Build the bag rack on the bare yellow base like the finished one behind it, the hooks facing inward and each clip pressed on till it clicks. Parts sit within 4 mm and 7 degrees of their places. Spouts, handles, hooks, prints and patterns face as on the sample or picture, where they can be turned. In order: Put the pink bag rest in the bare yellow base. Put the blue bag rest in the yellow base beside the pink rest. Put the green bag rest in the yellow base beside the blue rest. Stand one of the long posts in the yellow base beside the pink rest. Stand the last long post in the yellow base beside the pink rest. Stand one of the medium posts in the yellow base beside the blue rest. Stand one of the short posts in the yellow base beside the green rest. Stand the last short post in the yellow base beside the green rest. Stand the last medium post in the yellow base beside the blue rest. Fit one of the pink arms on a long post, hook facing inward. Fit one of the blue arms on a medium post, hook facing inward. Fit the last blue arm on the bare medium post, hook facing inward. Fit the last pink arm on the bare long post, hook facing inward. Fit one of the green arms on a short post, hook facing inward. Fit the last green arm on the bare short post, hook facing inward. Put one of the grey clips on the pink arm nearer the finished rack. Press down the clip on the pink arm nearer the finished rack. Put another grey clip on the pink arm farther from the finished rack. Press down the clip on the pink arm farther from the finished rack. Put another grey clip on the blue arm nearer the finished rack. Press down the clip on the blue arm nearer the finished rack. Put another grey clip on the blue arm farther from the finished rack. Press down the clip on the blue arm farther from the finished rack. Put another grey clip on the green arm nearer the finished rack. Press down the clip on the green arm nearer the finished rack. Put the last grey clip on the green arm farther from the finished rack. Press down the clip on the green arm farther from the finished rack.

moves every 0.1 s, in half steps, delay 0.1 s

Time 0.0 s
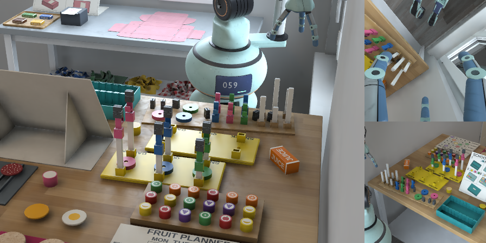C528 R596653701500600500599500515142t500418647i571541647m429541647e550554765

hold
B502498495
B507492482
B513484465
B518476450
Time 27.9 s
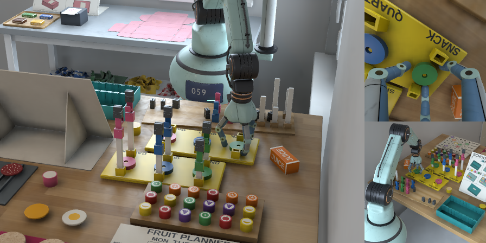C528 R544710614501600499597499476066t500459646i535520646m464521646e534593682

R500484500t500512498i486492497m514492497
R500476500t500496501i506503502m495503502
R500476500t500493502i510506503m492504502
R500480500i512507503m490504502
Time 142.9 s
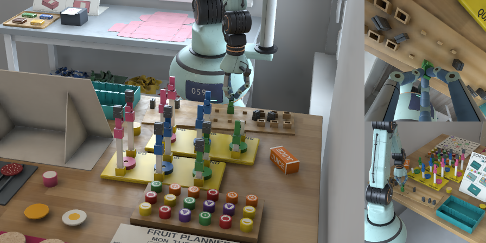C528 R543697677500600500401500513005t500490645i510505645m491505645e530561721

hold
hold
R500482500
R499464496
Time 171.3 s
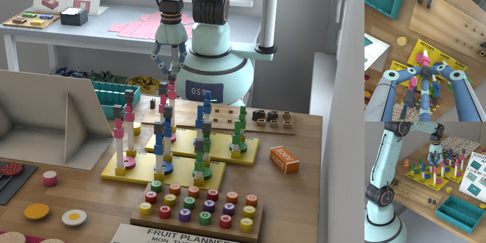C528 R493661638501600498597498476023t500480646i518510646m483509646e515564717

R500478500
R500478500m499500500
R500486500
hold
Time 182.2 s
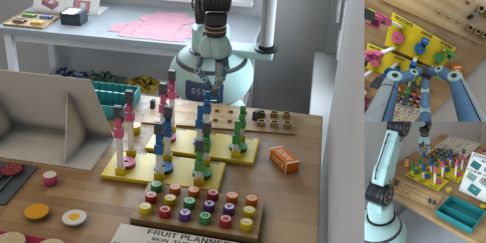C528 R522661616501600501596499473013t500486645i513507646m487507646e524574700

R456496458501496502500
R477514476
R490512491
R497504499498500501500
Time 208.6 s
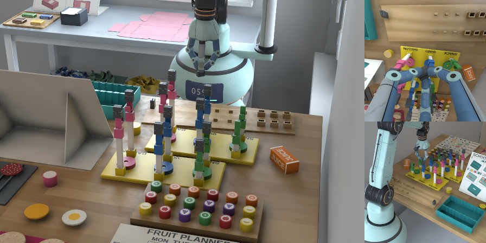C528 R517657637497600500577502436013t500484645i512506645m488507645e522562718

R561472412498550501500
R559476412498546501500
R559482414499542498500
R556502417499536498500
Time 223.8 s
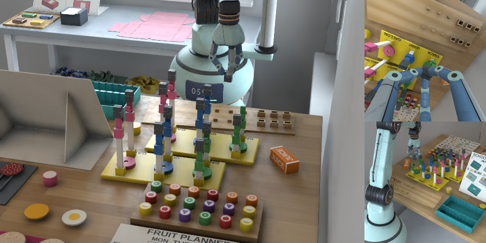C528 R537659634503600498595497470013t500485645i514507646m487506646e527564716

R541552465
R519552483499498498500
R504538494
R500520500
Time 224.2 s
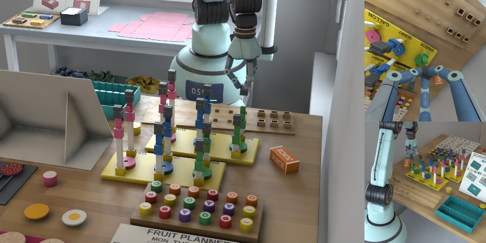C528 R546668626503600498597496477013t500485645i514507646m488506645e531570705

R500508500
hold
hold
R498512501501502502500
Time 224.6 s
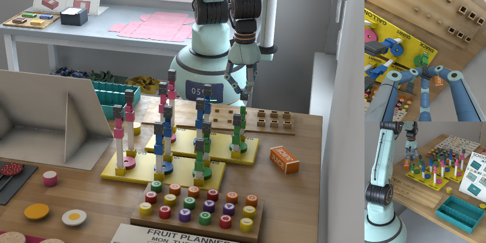C528 R546670626504600498597496477013t500485645i514507646m488506645e531570705

R498524501503504501500
R500526500
R500520500
R499514503
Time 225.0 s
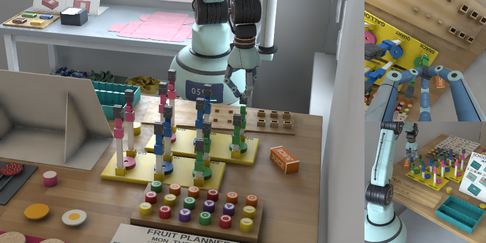C528 R546674626503600499597497475013t500485645i514507646m488506645e531572703

R498512501
R499512498
R500514500
R500510500
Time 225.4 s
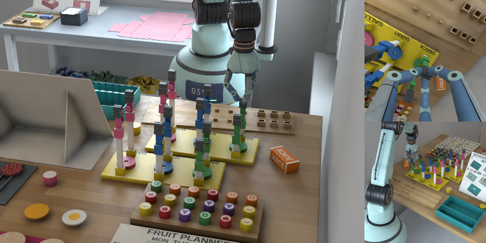C528 R546677626503600499597497475013t500485645i514507646m488506645e531573702

hold
hold
Rt500504498i492497496m509496496
Rt500501500i497499499m503499499
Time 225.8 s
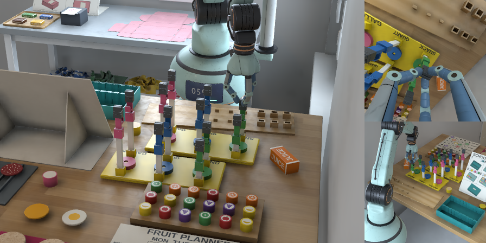C528 R546678626503600499597497475013t500485645i514507646m488506645e531573702

Rt500499500i501500500m499501500
R500500500t500497500i503502500m497502500
hold
Rt500498500
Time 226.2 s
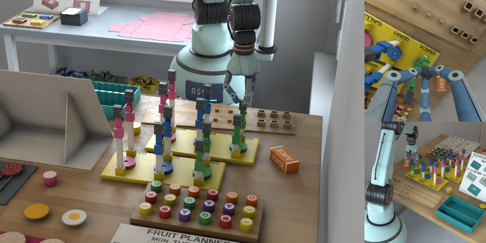C528 R546678626503600499597497475018t500483645i516508646m486508646e531573702

Rm498501500
Rt500498501m498502501
R500498500t500498501i501501501m498502501
R500490500t500498501m498501501
R500482500
R500478500t500499500i500501500
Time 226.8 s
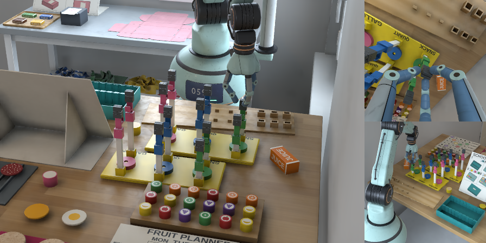C528 R546677626503600499597497475024t500480646i518510647m483510647e531572702

R500478500t500499500i500501500m499501500
R500486500
hold
hold
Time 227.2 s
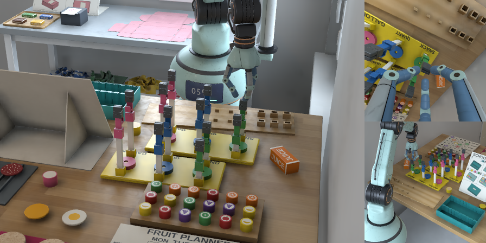C528 R546673626503600499597497475025t500479646i518510647m482510647e531571704

hold
R502500499t500505500i496497500m505497500
hold
R503500501i496497500
R503502501t500505500i495498500m505497500
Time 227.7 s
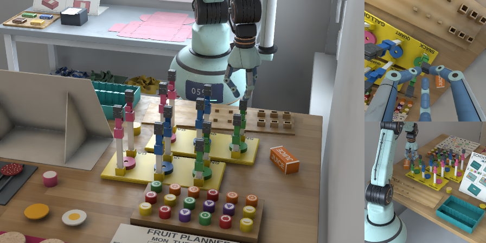C528 R546673626503600499597497475018t500483646i515508647m485509647e531571703

R502502499t500504500i495498500m505497500
Rt500504500i495498500m505497500
R502500499t500505500i495497500m505497500
Ri495497500m505497500
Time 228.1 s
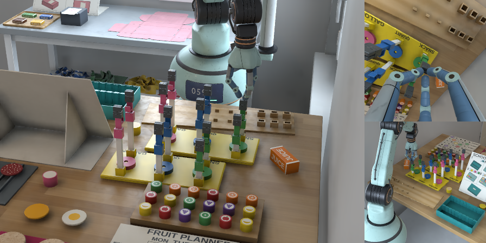C528 R547673626503600499597497475007t500488646i510506647m490506647e531571703

Rt500505500i495497500m505497500
Rt500505500i495497499
Rt500503500i498498499m502499499
Rt500504498i493496496m508496496
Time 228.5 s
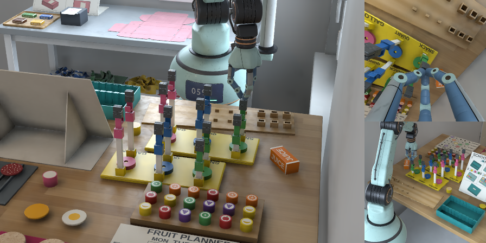C528 R547673626503600499597497475000t500492647i507504648m493504648e531571703

Rt500505497
R500504500
R500506500m507496496
R500508500t500504498
R500512500
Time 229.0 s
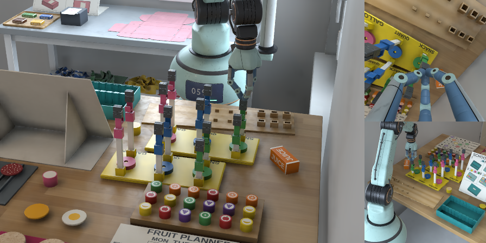C528 R547674626503600499597497475000t500493647i507504647m494504648e531572703

R501518502
R501524502t500506497i491495495m509495495
R500528500t500510495i486492492m514492492
R500532500503500501500t500512494i483491490m517491490
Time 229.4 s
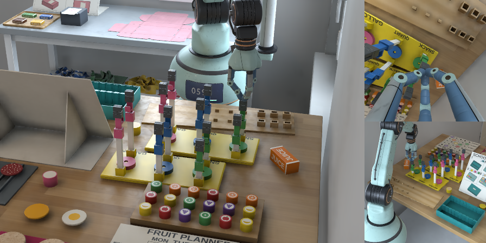C528 R547675626503600498597496475000t500492647i506503647m494503647e532572703

R500534500i484491490m516491490
hold
R500524500
R502514499
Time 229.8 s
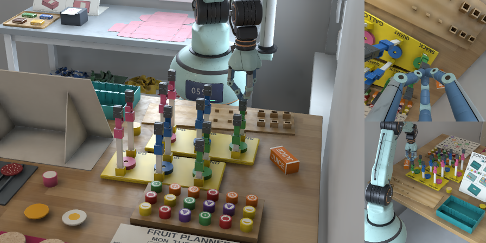C528 R547675626503600498597497475000t500493646i506503647m495503647e532572703

R502502499
R500492500
R500488500
R500486500
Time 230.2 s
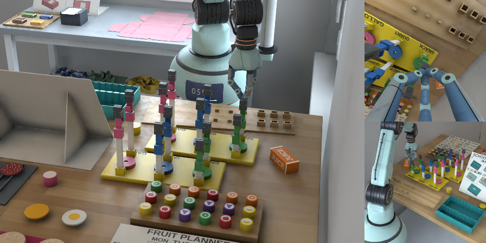C528 R547674626503600499597497475000t500493647i506503647m494503647e532572703

R500492500
hold
hold
R497488510t500506496i489494493m511494493
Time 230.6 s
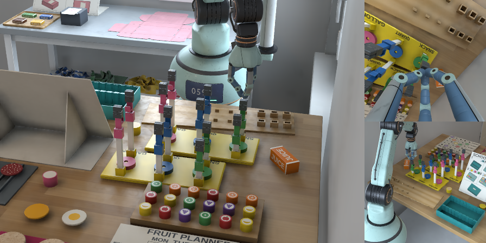C528 R547672626503600499597497475000t500493647i506503647m494503647e532571704

R494472521t500484502i511507501m489507501
R488456540t500462502i536521501m464521501
R484448558501500502500t500452500i544526500m456526500
R480442570t500462498
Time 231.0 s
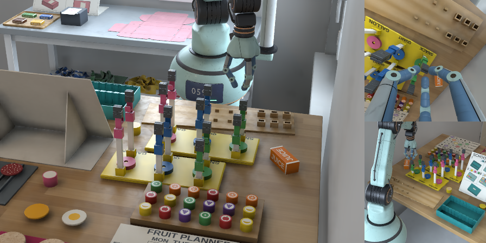C528 R545664634502600499597498475057t500461649i531518649m470517649e530565713

R478438577501500502500t500481497
R477438580503500503500
R478442577
R479450575
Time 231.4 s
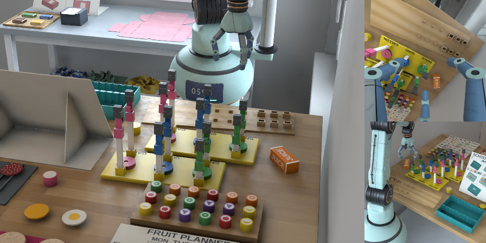C528 R540652649501600499597499475099t500442646i550529647m450529647e527559727

R480462570
R486486551501500502500
R491506529
R497510510
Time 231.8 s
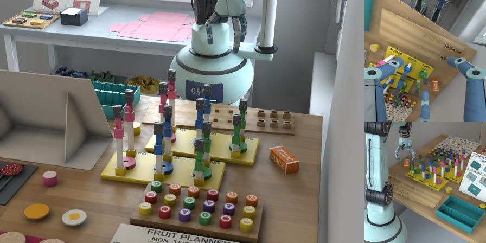C528 R536646662500600499597500475100t500442646i551529647m450529647e524554743

hold
hold
hold
hold
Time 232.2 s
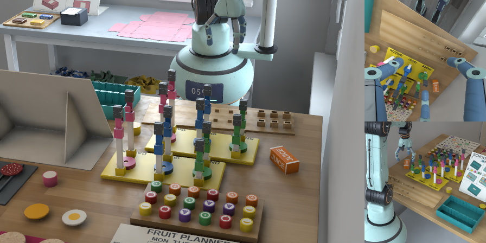C528 R536647663500600500597500475100t500442646i551529647m450529647e524554744

hold
hold
hold
hold
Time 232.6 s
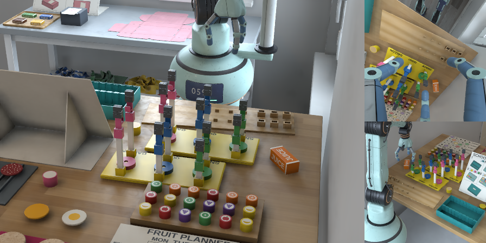C528 R536647663500600500597500475100t500442646i551529647m450529647e524554744

hold
hold
hold
hold
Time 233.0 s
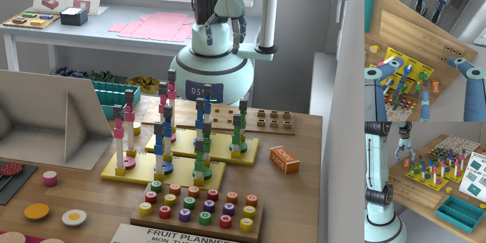C528 R536647663500600500597500475100t500442646i551529647m450529647e524554744

done
